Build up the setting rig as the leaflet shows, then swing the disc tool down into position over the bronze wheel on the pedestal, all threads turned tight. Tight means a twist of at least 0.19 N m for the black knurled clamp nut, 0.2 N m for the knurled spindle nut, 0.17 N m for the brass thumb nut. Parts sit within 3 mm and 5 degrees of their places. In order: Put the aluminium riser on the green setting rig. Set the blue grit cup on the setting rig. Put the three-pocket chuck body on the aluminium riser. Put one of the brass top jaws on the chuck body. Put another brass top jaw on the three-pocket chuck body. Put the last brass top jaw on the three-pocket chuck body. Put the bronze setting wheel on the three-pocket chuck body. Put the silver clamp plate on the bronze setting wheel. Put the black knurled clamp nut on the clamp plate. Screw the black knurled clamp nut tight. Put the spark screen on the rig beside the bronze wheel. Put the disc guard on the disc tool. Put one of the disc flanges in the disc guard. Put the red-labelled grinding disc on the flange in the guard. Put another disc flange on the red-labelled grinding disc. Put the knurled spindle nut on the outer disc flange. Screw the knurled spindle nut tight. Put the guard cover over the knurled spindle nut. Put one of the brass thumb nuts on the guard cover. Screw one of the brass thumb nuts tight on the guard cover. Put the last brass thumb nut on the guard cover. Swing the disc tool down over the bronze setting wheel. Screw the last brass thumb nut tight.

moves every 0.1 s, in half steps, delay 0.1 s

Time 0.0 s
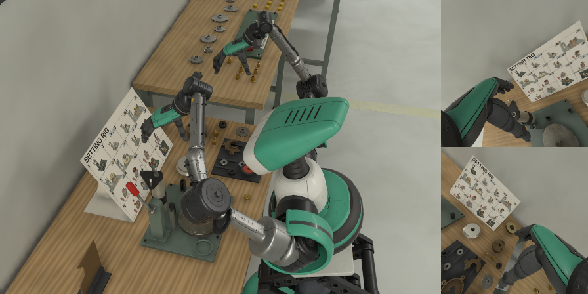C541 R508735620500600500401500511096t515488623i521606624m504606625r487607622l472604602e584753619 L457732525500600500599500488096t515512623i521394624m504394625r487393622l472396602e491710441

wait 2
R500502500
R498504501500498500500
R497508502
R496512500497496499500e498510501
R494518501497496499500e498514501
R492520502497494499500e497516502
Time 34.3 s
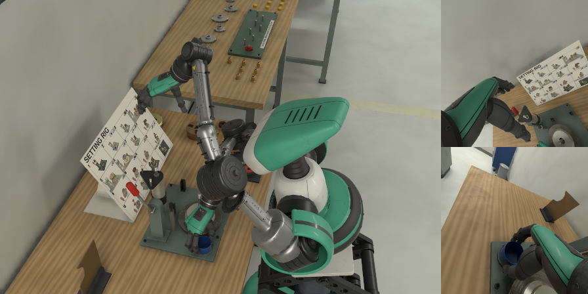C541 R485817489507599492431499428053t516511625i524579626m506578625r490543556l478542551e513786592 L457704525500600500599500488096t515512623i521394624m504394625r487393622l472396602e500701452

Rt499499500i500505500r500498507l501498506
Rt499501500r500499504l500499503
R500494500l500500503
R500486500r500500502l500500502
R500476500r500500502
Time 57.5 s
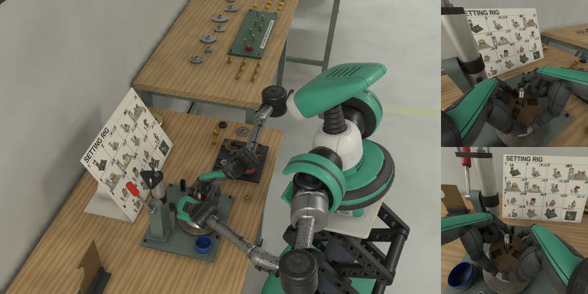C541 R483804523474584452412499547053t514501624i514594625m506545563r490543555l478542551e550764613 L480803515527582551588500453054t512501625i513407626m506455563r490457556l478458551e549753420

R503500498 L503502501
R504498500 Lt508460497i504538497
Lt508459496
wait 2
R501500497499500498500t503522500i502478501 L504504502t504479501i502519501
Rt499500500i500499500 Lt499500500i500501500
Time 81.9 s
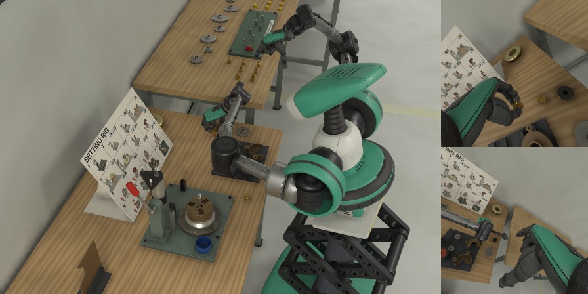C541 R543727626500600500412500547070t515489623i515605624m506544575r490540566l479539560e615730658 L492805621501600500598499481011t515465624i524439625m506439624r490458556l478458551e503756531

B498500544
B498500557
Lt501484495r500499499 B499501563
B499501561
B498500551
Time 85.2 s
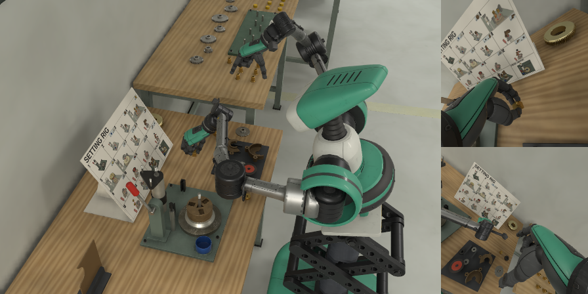C541 R522727605500600500403500523070t515489623i515605624m506544575r490540566l479539560e585730655 L474805588501600500600499506011t515465624i524440625m506439624r490457556l478458551e507756504

hold
hold
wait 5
L515476478500498500500
L531454453500496500500
L541438431501494502500
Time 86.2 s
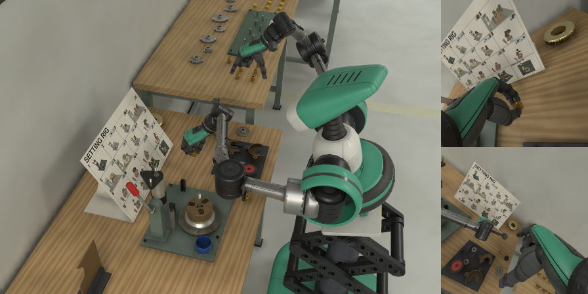C541 R522727605500600500403500523070t515489623i515605624m506544575r490540566l479539560e585730655 L475804587501600500600499506011t515465624i524440625m506439624r490457556l478458551e506756503

L545436417500494500500
L544434408500494500500e489458421
L541434406498494501500e496430417
L534436402498492501500e508408413
L530438400497492499500e519408411
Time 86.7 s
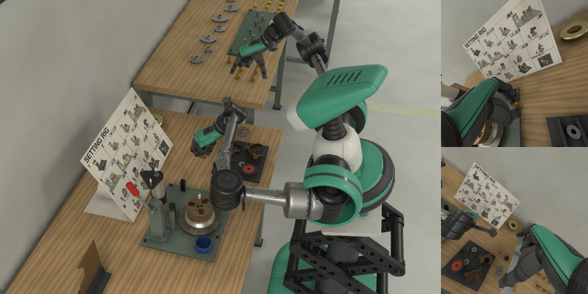C541 R522727605500600500403500523070t515489623i515605624m506544575r490540566l479539560e585730655 L486787565498600501599501511011t514465624i524440625m506439624r490457556l478458551e504742480

L524438397499492498500e527422406
Re500500500 L520442394499492498500e534438402
L512446392499492498500e540454401
L504452390497492499500e542476400
L493468387498492501500t502484494e545500396
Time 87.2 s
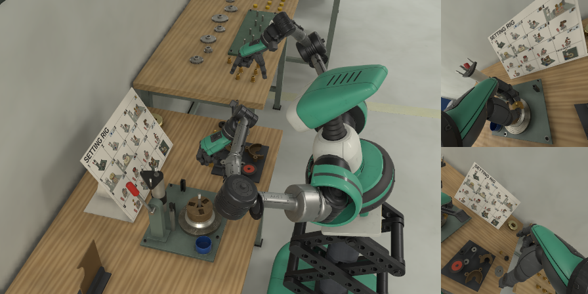C541 R522727605500600500403500523070t515489623i515605624m506544575r490540566l479539560e585730655 L491774542498600501598502518011t514465624i524440625m506439624r490457556l478458551e511729460

L481488386500490500500e546522398
L472522398500490500500e542538407
L470558416e536546429
L475586443498494501500e522544450
L483594466
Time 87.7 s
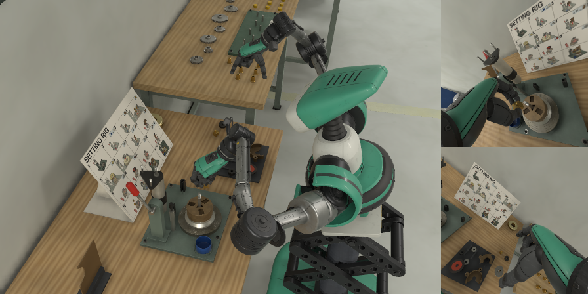C541 R522727605500600500403500523070t515489623i515605624m506544575r490540566l479539560e585730655 L486777514498600501597502524011t515465624i524440625m506439624r490457556l478458551e522737434

L491588484
L497574495
L499542498
L500516500
hold
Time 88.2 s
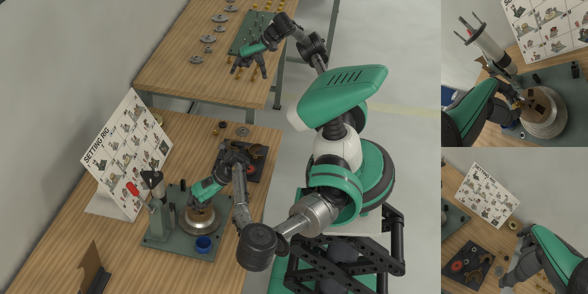C541 R522727605500600500403500523070t515489623i515605624m506544575r490540566l479539560e585730655 L484795511497600500597502526011t515465624i524440625m506439624r490457556l478458551e522743433

hold
hold
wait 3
L499498498
hold
hold
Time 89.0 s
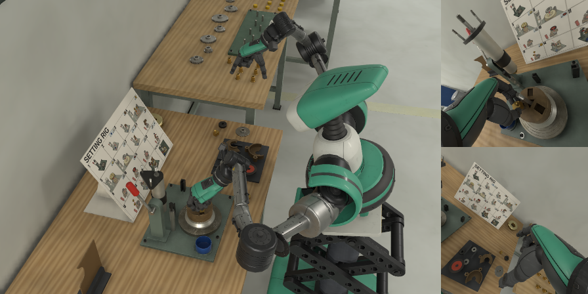C541 R522727605500600500403500523070t515489623i515605624m506544575r490540566l479539560e585730655 L484795511497600500597503526011t515465624i524440625m506439624r490457556l478458551e522743433

hold
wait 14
L504504500509498516500
L509508500519496529500t503484495
L509510500516496523500
L504510500
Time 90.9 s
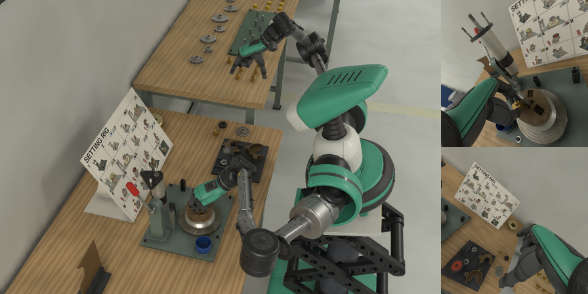C541 R522727605500600500403500523070t515489623i515605624m506544575r490540566l479539560e585730655 L484796511485599508595512528011t515466624i524440625m506439624r490457556l478458551e524745430

L502508499
L503504498499502498500
L507500496
L507500496497500495500
L498502501490500483500
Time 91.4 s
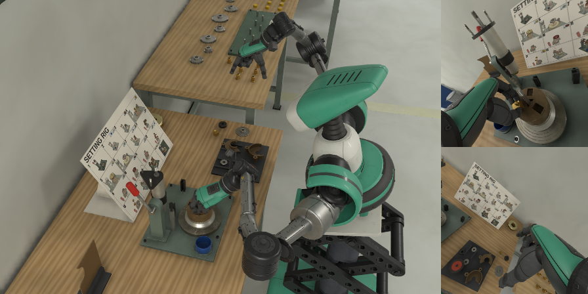C541 R522727605500600500403500523070t515489623i515605624m506544575r490540566l479539560e585730655 L485797511484598508595513528011t516465624i524440625m506439624r490457556l478458551e526746429

L491506508484500472500e473480529
L492506507487502477500
L498502504
hold
hold
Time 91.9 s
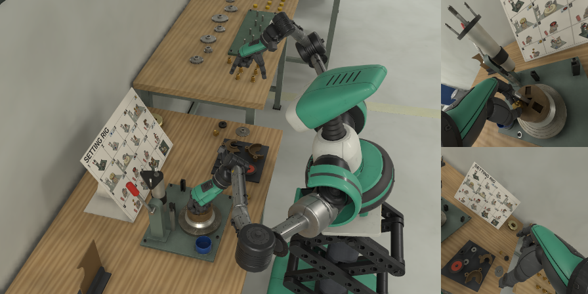C541 R522727605500600500403500523070t515489623i515605624m506544575r490540566l479539560e585730655 L484798511498600500596502527011t516465624i524439625m506439624r490457556l478458551e522744433

hold
hold
hold
hold
Lt501485494
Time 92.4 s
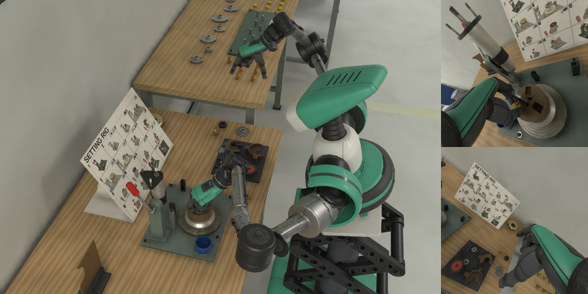C541 R522727605500600500403500523070t515489623i515605624m506544575r490540566l479539560e585730655 L484798511498600501596502527011t516465624i524439625m506439624r490457556l478458551e522744433

hold
hold
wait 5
L503500501
L503502501t500489497i499507498m499506498
Lt500496499i500502499m500502499
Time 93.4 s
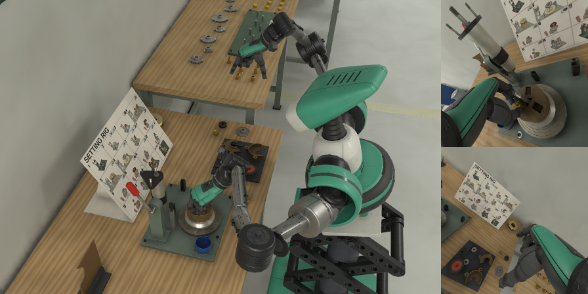C541 R522727605500600500403500523070t515489623i515605624m506544575r490540566l479539560e585730655 L484798511498600501596502527011t516465624i524439625m506439624r490457556l478458551e522744433

L501502502t500501500i500499500m500499500
Lt500501500i500499500
Lt500502500i500498500m500498500
Lt500502500i500498500m500498500
Lt500503500i500497500m500497500
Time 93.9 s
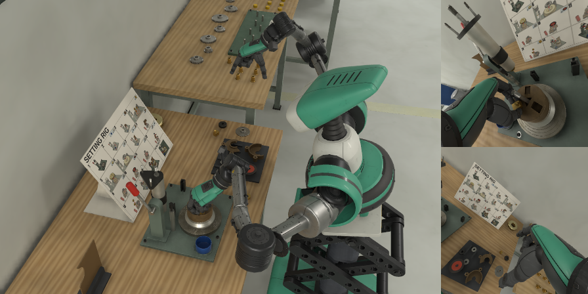C541 R522727605500600500403500523070t515489623i515605624m506544575r490540566l479539560e585730655 L484799511498600501596502527015t515467624i524437625m506437624r490457556l478458551e522744433

Li500498500
Lt500502500m500499500r500501502l500501501
Lt500502500r500501504
L502498499t500502500l500502505
L502488499m500500501r500501506l500501504
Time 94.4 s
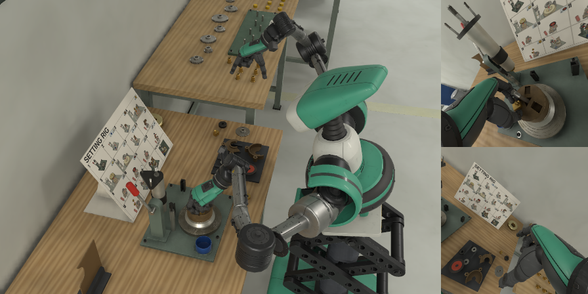C541 R522727605500600500403500523070t515489623i515605624m506544575r490540566l479539560e585730655 L484799511498600501596502527021t515471624i524434625m506434624r490458558l478459552e522744433

L500476500l501502504
L500462500t500501500r500500503l501501503
L500458500r500500502
L500468500r500500502l500500502
Lm500499500
